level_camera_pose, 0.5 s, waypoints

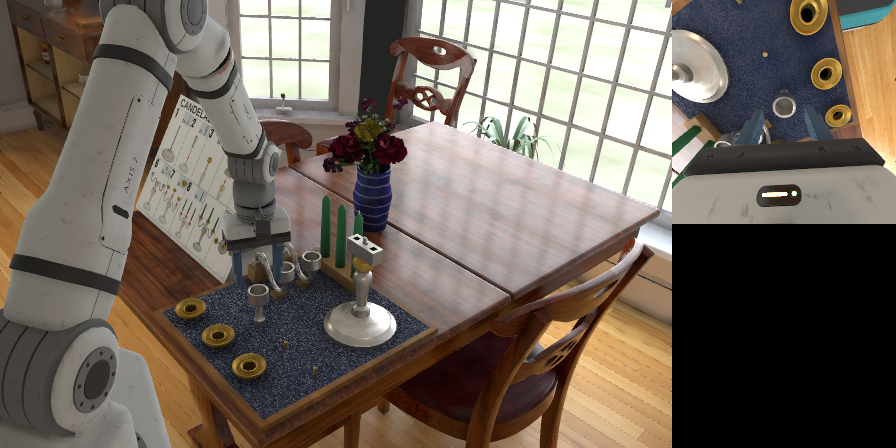R -121 664 978, 0 100 0, -94 0 -33, 58. Base. Camera 787, 1 49 87, 100 -3 0
R470666495500600500406500467058 B500500500

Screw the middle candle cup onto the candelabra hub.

R470677495499600500406499467018
